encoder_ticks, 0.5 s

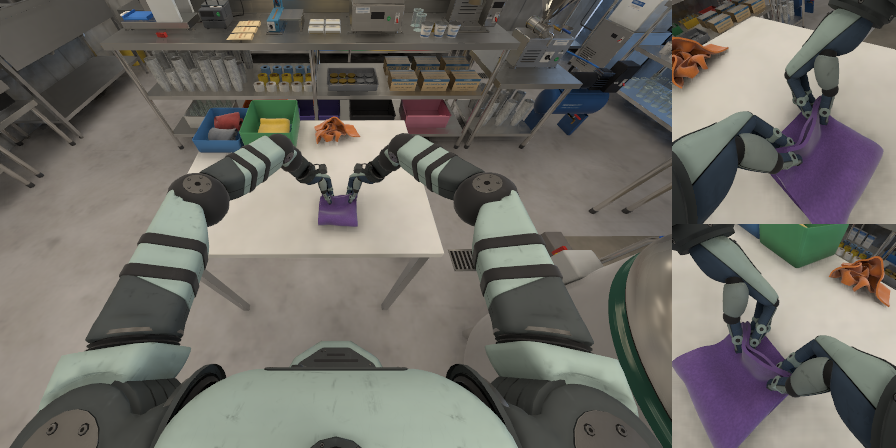R joints 92 12 67 47 44 -31 -47, 612 -44 839, -45 36 -82, 88 33 -34, 2, tips 11 29 106, 17 43 106, 3 43 106, -11 38 102. L joints 92 9 68 45 45 -31 -46, 608 18 838, -46 -36 -81, -88 34 35, 0, tips 13 -29 106, 20 -41 105, 6 -42 107, -10 -38 102. Torso joints 688. Base. Head 0 56. Camera 127 0 1409, 56 0 -83, 0 -100 0
3098,2185,2810,2582,2551,1693,1516,2,11,29,106,17,43,106,3,43,106,-11,38,102,3090,2146,2817,2557,2559,1692,1527,0,13,-29,106,20,-41,105,6,-42,107,-10,-38,102,688,0,0,2048,2048,2685

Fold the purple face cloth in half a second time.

3094,2160,2793,2536,2547,1665,1512,0,15,57,95,16,29,100,4,37,103,-11,39,102,3085,2113,2790,2493,2551,1649,1520,0,15,-55,96,16,-28,99,4,-33,102,-11,-38,102,688,0,0,2048,2048,2684
